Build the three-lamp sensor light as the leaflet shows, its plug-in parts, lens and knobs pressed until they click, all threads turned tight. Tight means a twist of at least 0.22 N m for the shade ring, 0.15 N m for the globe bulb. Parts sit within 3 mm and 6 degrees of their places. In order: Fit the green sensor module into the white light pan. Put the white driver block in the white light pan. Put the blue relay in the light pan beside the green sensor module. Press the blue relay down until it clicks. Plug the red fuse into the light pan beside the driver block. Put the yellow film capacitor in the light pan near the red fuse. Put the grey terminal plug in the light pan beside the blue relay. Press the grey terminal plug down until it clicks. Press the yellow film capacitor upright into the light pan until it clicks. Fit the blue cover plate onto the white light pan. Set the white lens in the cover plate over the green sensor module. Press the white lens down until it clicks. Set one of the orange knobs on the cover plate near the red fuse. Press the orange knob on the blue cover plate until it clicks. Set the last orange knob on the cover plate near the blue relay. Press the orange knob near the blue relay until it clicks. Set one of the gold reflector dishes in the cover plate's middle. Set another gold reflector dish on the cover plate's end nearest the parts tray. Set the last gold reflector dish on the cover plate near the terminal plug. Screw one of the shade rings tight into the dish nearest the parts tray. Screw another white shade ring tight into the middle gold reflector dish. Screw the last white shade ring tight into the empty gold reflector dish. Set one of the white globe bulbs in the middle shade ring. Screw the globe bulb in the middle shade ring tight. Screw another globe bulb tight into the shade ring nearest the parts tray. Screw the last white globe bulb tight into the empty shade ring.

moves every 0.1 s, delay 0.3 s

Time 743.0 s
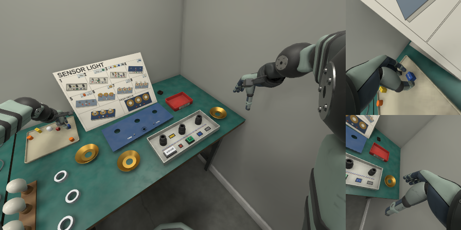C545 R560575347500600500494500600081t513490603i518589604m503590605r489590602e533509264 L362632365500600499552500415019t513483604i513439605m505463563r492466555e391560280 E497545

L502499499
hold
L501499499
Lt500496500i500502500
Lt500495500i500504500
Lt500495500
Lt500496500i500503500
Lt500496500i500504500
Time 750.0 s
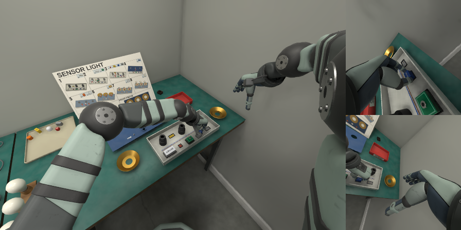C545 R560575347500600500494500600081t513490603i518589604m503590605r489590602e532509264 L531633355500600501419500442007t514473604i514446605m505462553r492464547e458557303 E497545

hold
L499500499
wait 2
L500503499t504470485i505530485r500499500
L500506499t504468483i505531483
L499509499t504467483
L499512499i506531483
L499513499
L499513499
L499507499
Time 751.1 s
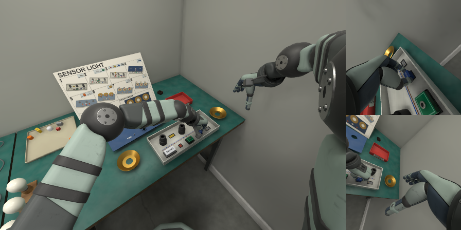C545 R560575347500600500494500600081t513490603i518589604m503590605r489590602e532509265 L532634356500600502419501442006t513473604i514447605m505462553r492464547e459558304 E497545

L499502499
L499501499
L499501498500500500500
hold
hold
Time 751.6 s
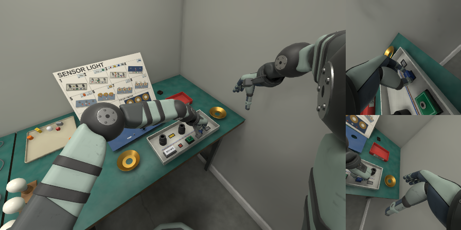C545 R560575348500600500494500600081t513490603i518589604m503590605r489590602e532509265 L531633355500600501419501442006t513474604i513447604m505462553r492464547e459558303 E497545

L499499499
hold
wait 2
Lt503471486i505527487
L499500499t501487496i502512496
L499501498t500501500i499500500
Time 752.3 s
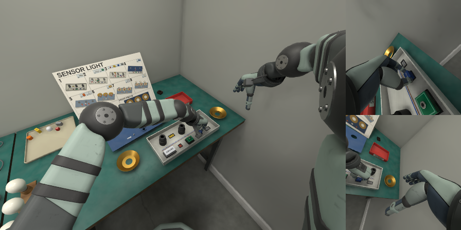C545 R560575347500600500494500600081t513490603i518589604m503590605r489590602e532509264 L531633355500600501419501442006t513474604i513447604m505462553r492464547e458557303 E497545

Li500499500
Lt500501500
L499501499
Lt500502500i500499500
Lt500504500i500496500
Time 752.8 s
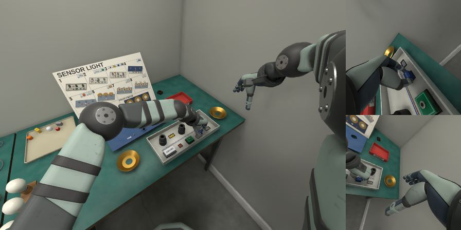C545 R560575347500600500494500600081t513490603i518589604m503590605r489590602e532509264 L531633355500600501419501442010t513476604i513444605m505462553r492464547e458557303 E497545

Lt501505500
L500499499t500503500m500500501r500501501
Lt500502500m500501505r500501504
Lm500500505r500502505
L499498499m500500505r500502506
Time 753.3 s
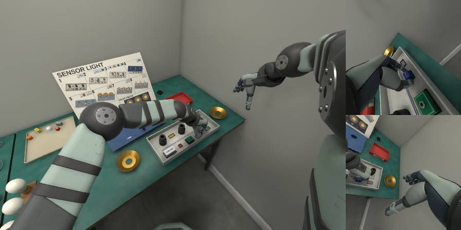C545 R560575347500600500494500600081t513490603i518589604m503590605r489590602e532509264 L531634355500600501419501442015t513479604i513441605m505462553r492464547e458557303 E497545

L499497499m500500505r500501504
L499497499r500500503
L499493499m500500502
L499488499m500500501r500500501
L499487499m500500501
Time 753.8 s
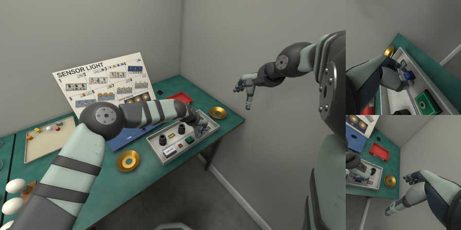C545 R560575347500600500494500600081t513490603i518589604m503590605r489590602e532509264 L531633355500600501419501442017t513481604i513440605m505463560r492466554e458557303 E497545

L499488498
L499492498
L500496499
hold
hold
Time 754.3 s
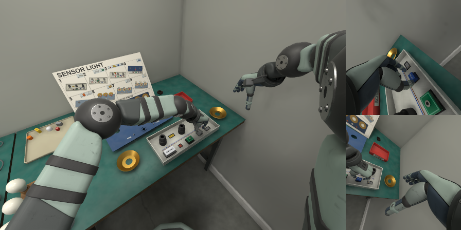C545 R560575347500600500494500600081t513490603i518589604m503590605r489590602e532509264 L531628355500600501419501442017t513481604i513440605m505463562r492466555e458554302 E497545

L505501503
L510502506499500500500
L511505507
L508508506
L504509503
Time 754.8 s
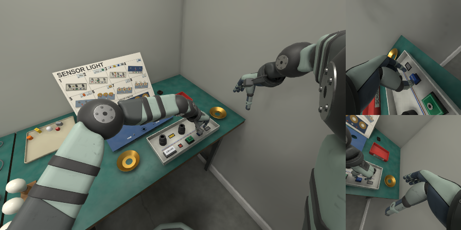C545 R560575347500600500494500600081t513490603i518589604m503590605r489590602e532509264 L532628355500600501419501442017t513481604i513440605m505463562r492466555e459554302 E497545

L501509500
L499512498t499499500
L498516498
L498518499
L498520499
